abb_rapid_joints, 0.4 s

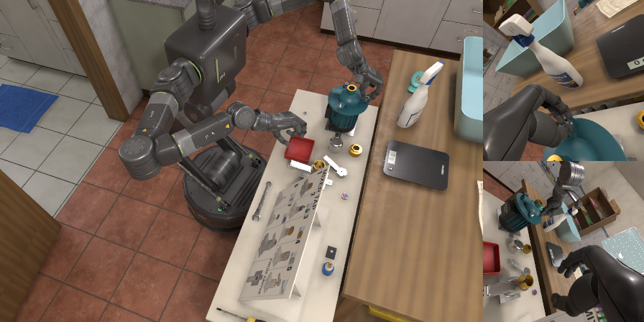R joints 110 70 -99 132 70 -38 11, 435 -155 1064, 46 8 -88, 45 84 31, 35, tips 15 22 124, 23 72 126, 6 72 125, -10 40 66, -21 39 59. L joints 115 38 -120 99 67 -74 97, 560 229 979, 0 0 -100, -85 -53 0, 4, tips 15 -37 124, 24 -57 126, 6 -55 125, -10 -43 56, -22 -41 51. Torso joints 284. Base. Camera 708 -831 1976, -33 46 -82, 85 53 -4
T_ROB_R: MoveAbsJ [109.7,69.8,-98.6,132.4,69.8,-38.4,10.9], vmax, fine, tool0;
T_ROB_R: g_MoveTo 35.3;
T_ROB_R: Set_thumb [15.1,21.7,124.3];
T_ROB_R: Set_index [23.5,72.0,125.9];
T_ROB_R: Set_middle [6.0,71.9,125.3];
T_ROB_R: Set_ring [-9.8,39.9,66.4];
T_ROB_R: Set_little [-20.8,39.0,59.4];
T_ROB_L: MoveAbsJ [115.5,38.0,-119.6,99.0,67.1,-73.8,97.3], vmax, fine, tool0;
T_ROB_L: g_MoveTo 3.9;
T_ROB_L: Set_thumb [15.1,-36.8,123.8];
T_ROB_L: Set_index [23.9,-56.8,125.6];
T_ROB_L: Set_middle [6.0,-54.7,124.8];
T_ROB_L: Set_ring [-10.3,-42.6,56.0];
T_ROB_L: Set_little [-21.8,-41.5,51.1];
Set_torso [283.8];
Set_base [0.0,0.0,0.0];

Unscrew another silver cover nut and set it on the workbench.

T_ROB_R: MoveAbsJ [109.7,69.8,-98.6,132.5,69.7,-38.4,11.0], vmax, fine, tool0;
T_ROB_R: g_MoveTo 35.7;
T_ROB_R: Set_thumb [15.3,21.1,124.5];
T_ROB_R: Set_middle [6.0,72.0,125.3];
T_ROB_R: Set_ring [-10.7,40.0,66.0];
T_ROB_R: Set_little [-21.1,38.3,59.5];
T_ROB_L: MoveAbsJ [120.4,41.8,-118.3,102.0,70.1,-72.0,87.1], vmax, fine, tool0;
T_ROB_L: g_MoveTo 0.0;
T_ROB_L: Set_thumb [16.0,-49.6,119.1];
T_ROB_L: Set_index [22.2,-49.6,123.1];
T_ROB_L: Set_middle [5.8,-49.7,122.6];
T_ROB_L: Set_ring [-10.1,-42.3,56.1];
T_ROB_L: Set_little [-21.2,-40.7,51.3];
